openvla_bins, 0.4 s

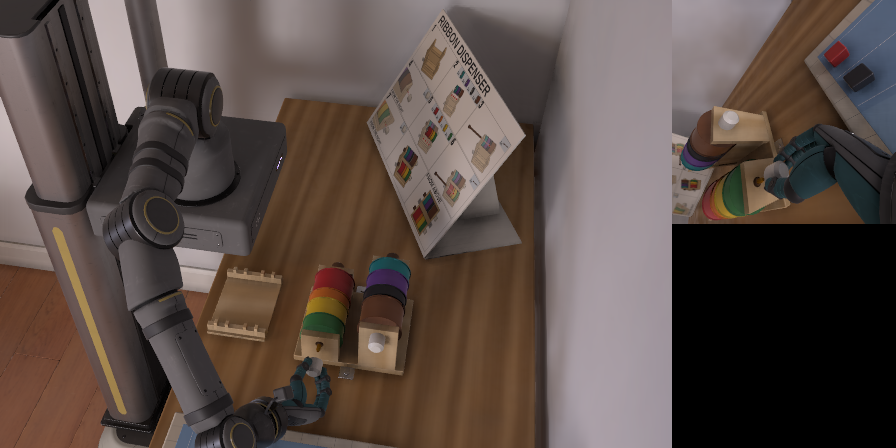R -33 224 1177, 19 -68 71, 63 64 44, 17, tips 13 23 105, 18 52 105, 4 52 106. Base. Camera 1024, 0 -71 -70

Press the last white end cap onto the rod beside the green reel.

128 128 128 128 128 128 6 128 123 129 128 131 128 128 130 128 128 128 128
